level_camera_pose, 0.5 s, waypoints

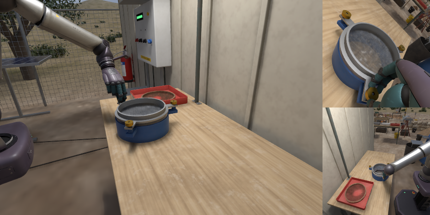R -189 261 740, 0 100 0, 54 0 -84, 17, tips 14 29 124, 25 61 126, 5 60 125, -10 43 56, -22 42 51. Base. Camera 1162, -2 39 92, 100 4 0
R453565435500600500554500416017t500500500i500500500m500500500r500500500l500500500 B500500500

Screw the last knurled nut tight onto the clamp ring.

R453565436500600500471500404002t508522493i495484494m500492497r500499501 B500499500
